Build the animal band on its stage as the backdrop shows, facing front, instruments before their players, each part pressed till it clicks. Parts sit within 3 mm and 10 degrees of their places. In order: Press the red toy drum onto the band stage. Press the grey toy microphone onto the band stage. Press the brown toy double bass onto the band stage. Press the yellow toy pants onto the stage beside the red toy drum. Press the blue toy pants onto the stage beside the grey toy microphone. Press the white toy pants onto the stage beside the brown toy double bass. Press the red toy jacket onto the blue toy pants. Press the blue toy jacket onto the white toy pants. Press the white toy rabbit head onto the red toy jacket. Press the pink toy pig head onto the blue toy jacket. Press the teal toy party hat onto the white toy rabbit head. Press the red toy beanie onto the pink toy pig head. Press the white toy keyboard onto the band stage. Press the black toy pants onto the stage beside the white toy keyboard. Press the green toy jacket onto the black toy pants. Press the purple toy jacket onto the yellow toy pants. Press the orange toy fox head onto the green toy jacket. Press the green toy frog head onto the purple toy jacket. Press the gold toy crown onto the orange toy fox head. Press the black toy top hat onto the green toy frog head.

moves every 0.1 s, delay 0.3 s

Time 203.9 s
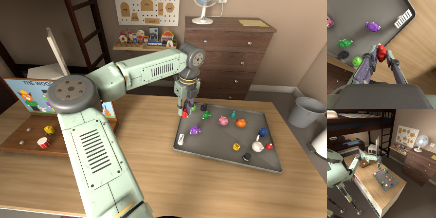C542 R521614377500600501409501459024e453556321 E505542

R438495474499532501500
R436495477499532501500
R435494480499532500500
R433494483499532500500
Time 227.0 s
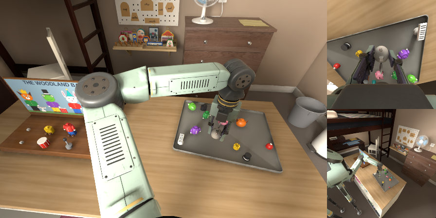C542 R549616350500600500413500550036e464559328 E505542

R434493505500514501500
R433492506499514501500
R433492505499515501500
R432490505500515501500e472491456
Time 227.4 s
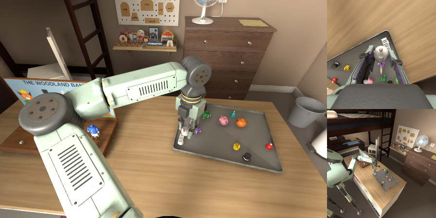C542 R524614352501600501425500566036e442563314 E505542

R432489505500515501500e476490457
R434488505500514501500e482491462
R433489506500515500500e486488463
R432489506500515501500e489491468
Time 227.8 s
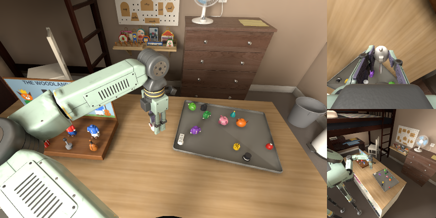C542 R491610354500600500443500582036e427564295 E505542

R433489505500515501500e492491472
R433491505500515501500e495488476
R433494505500515501500e496494481
R434498505501515501500
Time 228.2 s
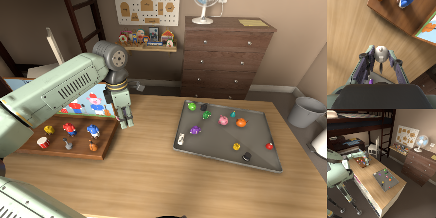C542 R462605356500600500462500593036e420560280 E505542

R433502506500515500500
R436507506500515501500
R438510505500515501500
R448512504501514501500
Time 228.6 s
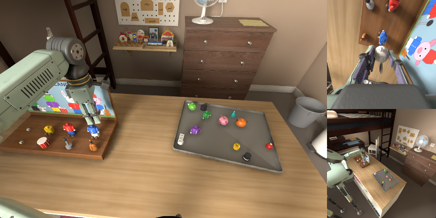C542 R433603358501600500484500599036e418558271 E505542

R461511503501512501500
R479508503500508501500
R491505502500504501500
R498503502
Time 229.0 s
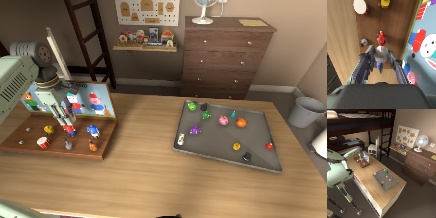C542 R409607360501600500504500600036e417562272 E505542

hold
hold
hold
hold
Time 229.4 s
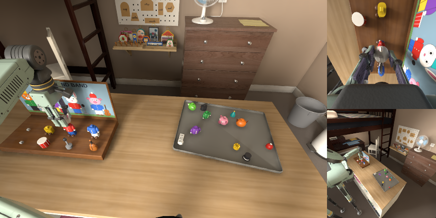C542 R405609361500600500510500600036e417564272 E505542

R500503500
R500507500
R500509500
R500508500
R500509500
R500508500
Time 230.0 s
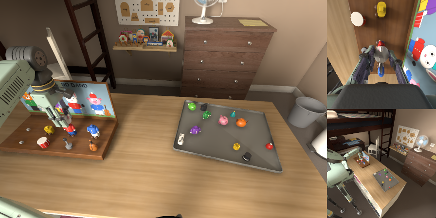C542 R405610361500600500510500600036e417564272 E505542

R500508500
hold
R500503500
R500499500
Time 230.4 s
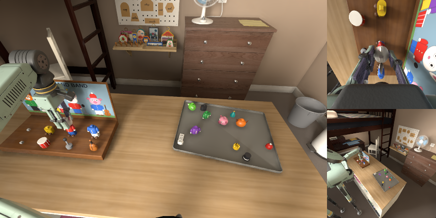C542 R405612361500600500510500600036e416566273 E505542

R500498500
hold
hold
R500498500500500500510
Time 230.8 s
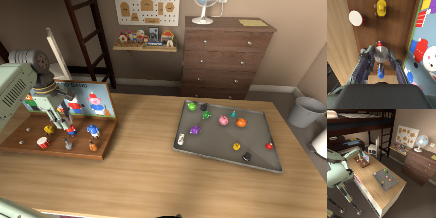C542 R405612361500600500510500600036e416565272 E505542

R500498500500500500506
hold
hold
R500489500500500500509
R500470500
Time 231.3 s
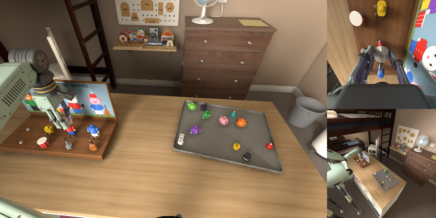C542 R405611361500600500510500600042e416565272 E505542

R502458499
R506459498
R517470497500500500507e505478497
R531483495e504478491
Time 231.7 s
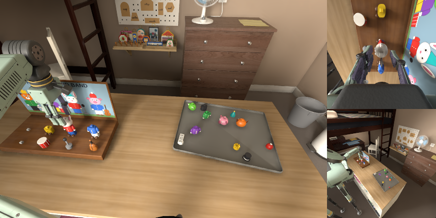C542 R405603361500600500510500600049e417562273 E505542

R546495494e502485490
R557505496
R564512499
R567517502
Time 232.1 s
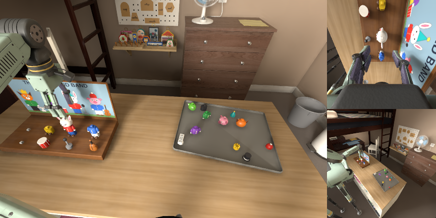C542 R415592359499600500510500600058e419553272 E505542

R568519504500501499500
R567521506500502499500
R568522508500506499500
R568522509500512499500
